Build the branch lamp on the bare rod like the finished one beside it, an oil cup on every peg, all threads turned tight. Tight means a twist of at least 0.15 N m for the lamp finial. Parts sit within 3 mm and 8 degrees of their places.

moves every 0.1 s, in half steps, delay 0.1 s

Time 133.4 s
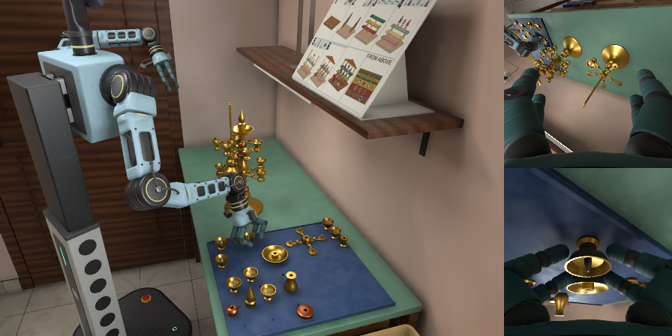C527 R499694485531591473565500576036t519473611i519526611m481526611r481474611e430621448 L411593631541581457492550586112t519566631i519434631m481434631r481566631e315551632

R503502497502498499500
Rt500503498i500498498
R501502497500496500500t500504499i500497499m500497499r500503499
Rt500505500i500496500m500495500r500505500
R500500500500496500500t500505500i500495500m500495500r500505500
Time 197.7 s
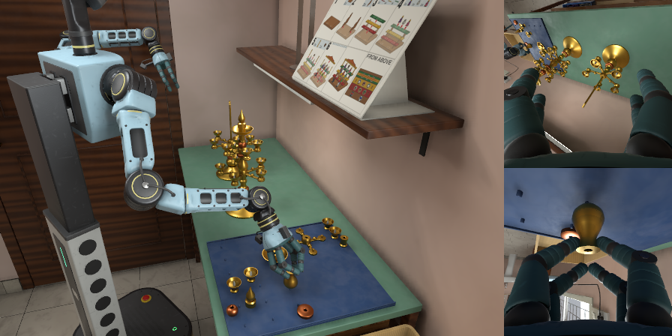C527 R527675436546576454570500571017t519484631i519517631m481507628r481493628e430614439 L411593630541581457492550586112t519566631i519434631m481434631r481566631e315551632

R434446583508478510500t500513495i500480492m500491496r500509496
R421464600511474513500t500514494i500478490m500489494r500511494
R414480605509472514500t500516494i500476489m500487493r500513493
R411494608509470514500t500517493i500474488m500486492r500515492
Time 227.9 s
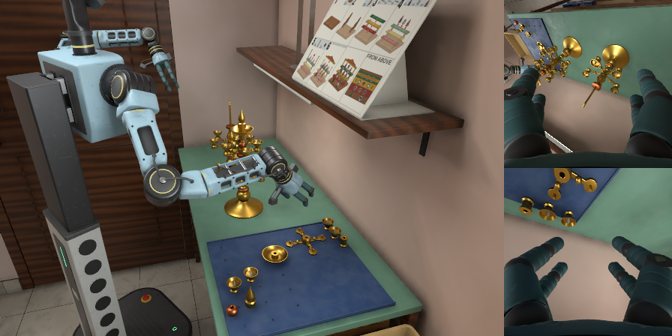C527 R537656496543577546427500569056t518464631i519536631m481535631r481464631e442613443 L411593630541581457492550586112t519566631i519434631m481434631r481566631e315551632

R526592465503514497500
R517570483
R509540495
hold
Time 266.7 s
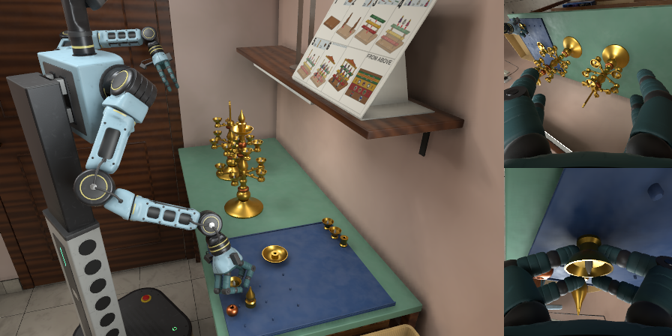C527 R490694433539587469562500579015t519485609i519517609m481511607r481489607e400614443 L411593630541581457492550586112t519566631i519434631m481434631r481566631e315551632

R499454522503494501500i500495498
R498454543503486503500
R498466577504474505500t500503498i500494497m500499500r500501500
R495476604505466507500t500504497i500493496m500498499r500502499
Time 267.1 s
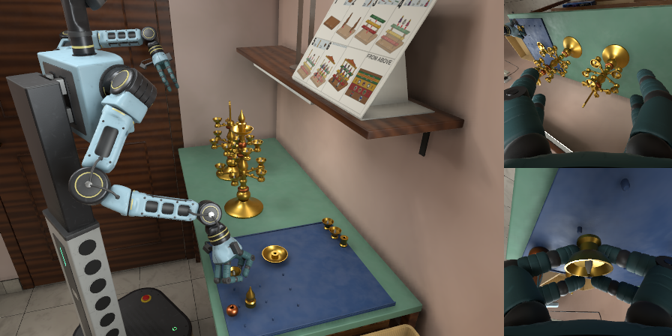C527 R490687437540587472558500581015t519485609i519517610m481511607r481489607e398612441 L411593630541581457492550586112t519566631i519434631m481434631r481566631e315551632

R494490625505460507500
R490498633505456507500t500505497i500492495m500498499r500502499
R485504635503454508500
R478506633502454506500
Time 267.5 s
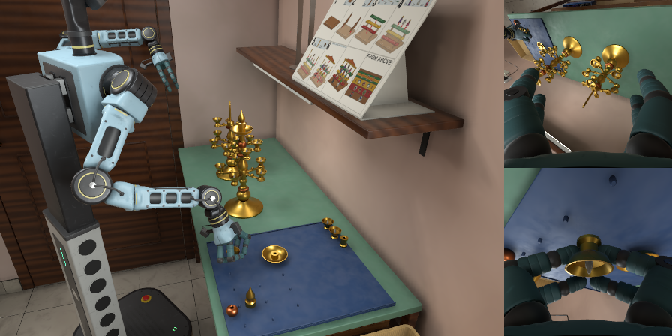C527 R489685459542589483538500593015t519485609i519516609m481509606r481491606e399612440 L411593631541581457492550586112t519566631i519434631m481434631r481566631e315551632

R471506632501452504500
R464506630502452499500
R454506627501452497500
R445504624502452495500
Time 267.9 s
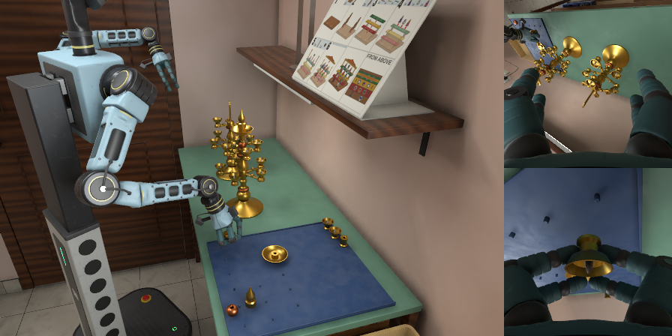C527 R485686482543590494511501599014t519485609i519516609m481509606r481491606e401614441 L411593631541581457492550586112t519566631i519434631m481434631r481566631e315551632

R439504620502452493500
R436504617504452492500e491508516
R436508617504452494500
R436510618503452497500
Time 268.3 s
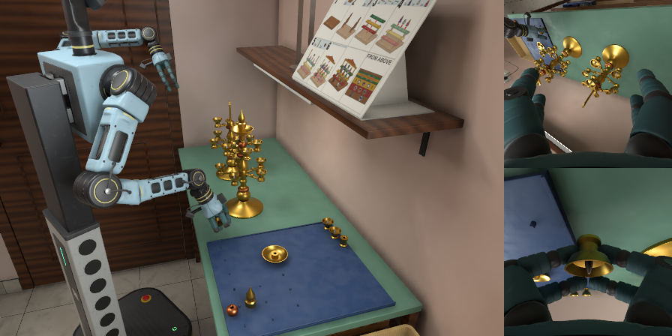C527 R475687503547588507483501599014t519485609i519516609m481509606r481491606e401615444 L411593631541581457492550586112t519566631i519434631m481434631r481566631e315551632

R439512620502452499500
R444512622500452500500
R449512624501452502500
R453510625499452504500
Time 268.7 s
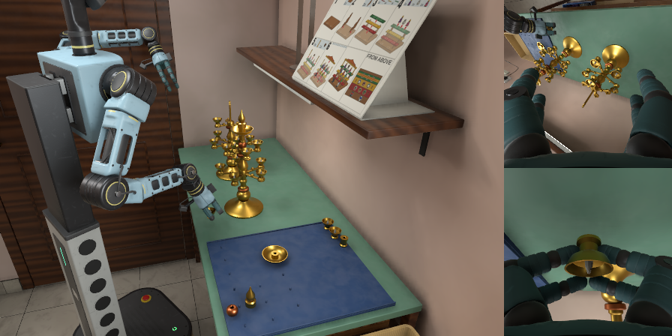C527 R465689524544588520457501590014t519485609i519516609m481509606r481491606e403619448 L411593631541581457492550586112t519566631i519434631m481434631r481566631e315551632

R456504626500452506500e544538558
R458498626498452507500
R460486627498452505500
R464474625498452505500
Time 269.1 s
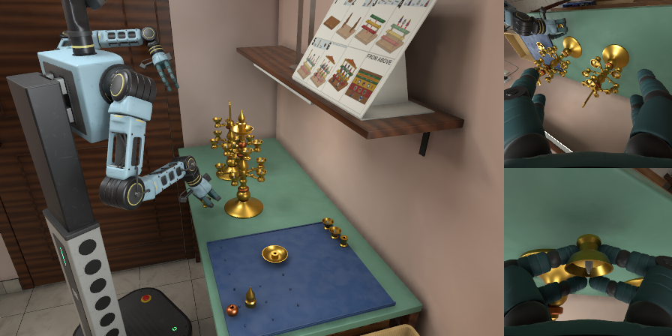C527 R457689546535589530433501575014t519485609i519516609m481509606r481491606e410626458 L411593631541581457492550586112t519566631i519434631m481434631r481566631e315551632

R468454620499452503500
R473438614499454503500
R479418603501458502500
R487404594503462501500e541510579
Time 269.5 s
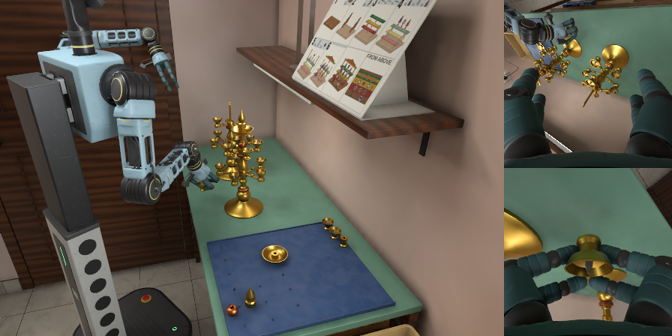C527 R452682567524590537416501554014t519485609i519516609m481509606r481491606e419631471 L411593631541581457492550586112t519566631i519434631m481434631r481566631e315551632

R498392584504466501500e538504578
R505386575504468501500e541500579
R516382569504472499500e545494579
R527382565506474498500e551488582
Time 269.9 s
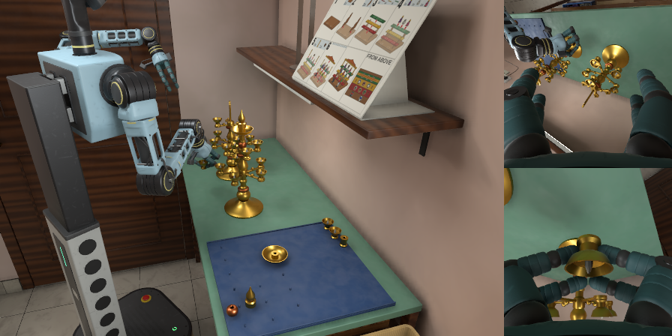C527 R451664582516589542407500536014t519485609i519516609m481509606r481491606e426632484 L411593631541581457492550586112t519566631i519434631m481434631r481566631e315551632

R541386562506478498500e554480585
R553390560506480500500e556474586
R568396559504484501500
R578404557504486501500
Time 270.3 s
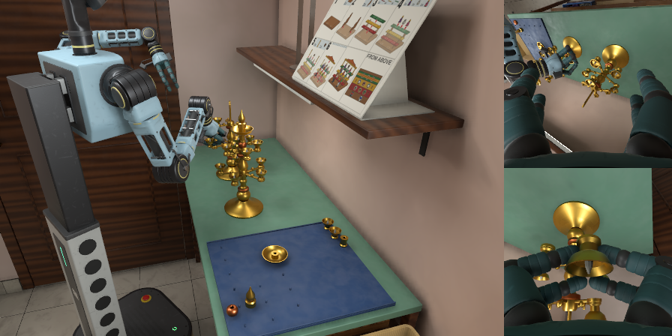C527 R458644593511588546403500523014t519485609i519516609m481509606r481491606e435629498 L411593631541581457492550586112t519566631i519434631m481434631r481566631e315551632

R585416561504488499500
R589430564504490499500
R577452566
R559476564
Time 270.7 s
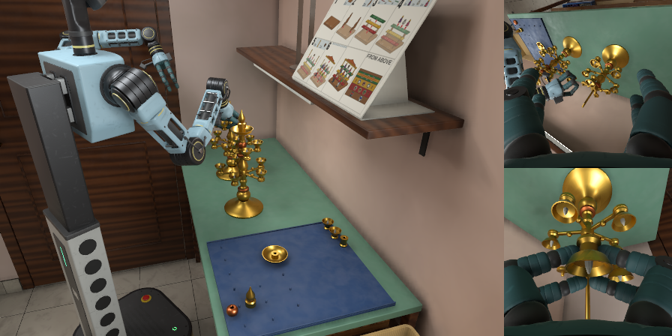C527 R473631604508587548401500516014t519485609i519516609m481509606r481491606e446621512 L411593631541581457492550586112t519566631i519434631m481434631r481566631e315551632

R534500547502498499500
R517514530
R504514511
R501508502
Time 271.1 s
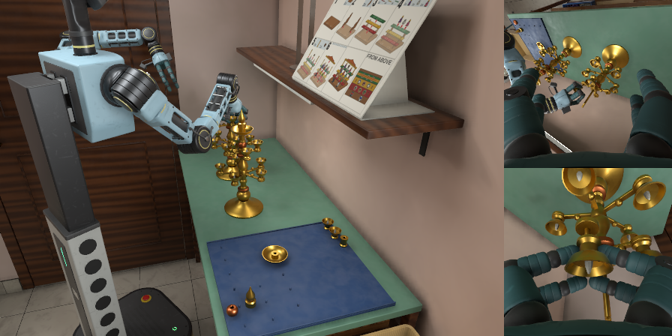C527 R479630613507587549401500514014t519485609i519516609m481509606r481491606e450614520 L411593631541581457492550586112t519566631i519434631m481434631r481566631e315551632

hold
hold
hold
R501502497
R502504499
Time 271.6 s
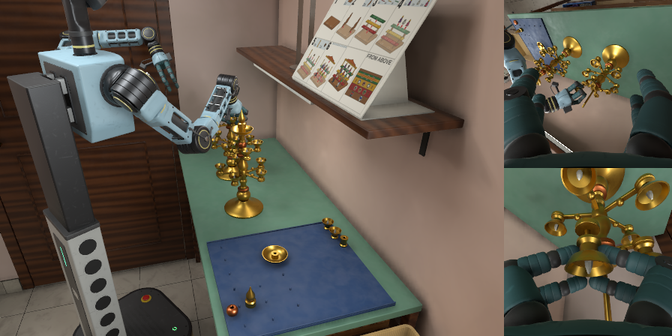C527 R479631613507587549401500514014t519485609i519516609m481509606r481491606e450614520 L411593631541581457492550586112t519566631i519434631m481434631r481566631e315551632

R502510499
R501512497
R501514496
R501514496
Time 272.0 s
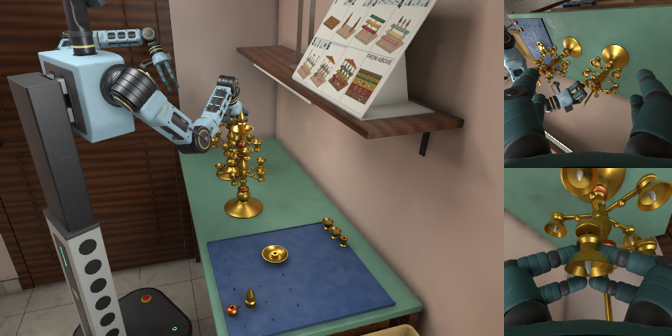C527 R479633613507587549401500514014t519485609i519516609m481509606r481491606e450614520 L411593631541581457492550586112t519566631i519434631m481434631r481566631e315551632

R499512496
R499510496e491502503
hold
hold
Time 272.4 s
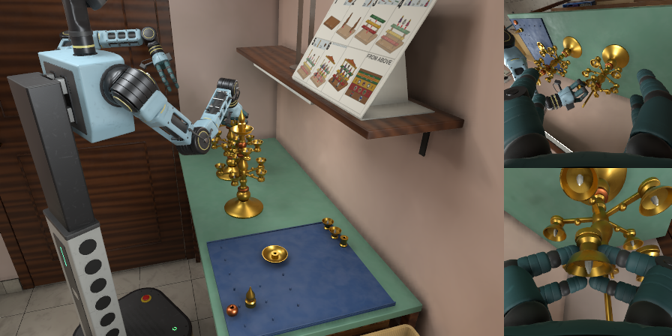C527 R479635613507587549401500514014t519485609i519516609m481509606r481491606e450615519 L411593631541581457492550586112t519566631i519434631m481434631r481566631e315551632

hold
R501500497
hold
R499500498502502499500
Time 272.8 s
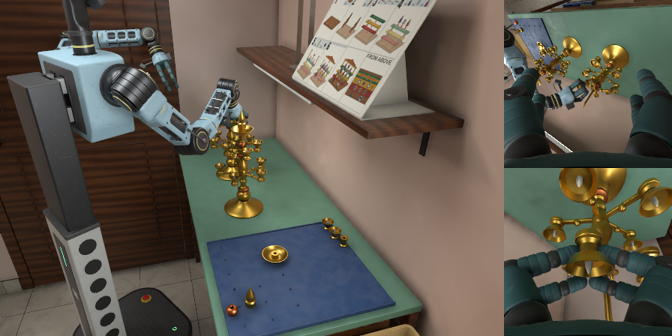C527 R479635613507587549401500514014t519486609i519516609m481509606r481491606e449615519 L411593631541581457492550586112t519566631i519434631m481434631r481566631e315551632

R492500494502508499500
R483500493500514500500
R474500492500520500500
R466498495500524500500
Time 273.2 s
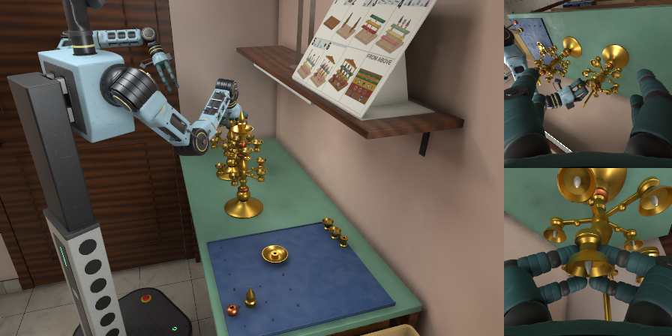C527 R478635613509587549402500518014t519485609i519516609m481509606r481491606e448616519 L411593631541581457492550586112t519566631i519434631m481434631r481566631e315551632

R464500500500528500500
R463498505500530500500
R467500508500530500500
R468498511502528499500
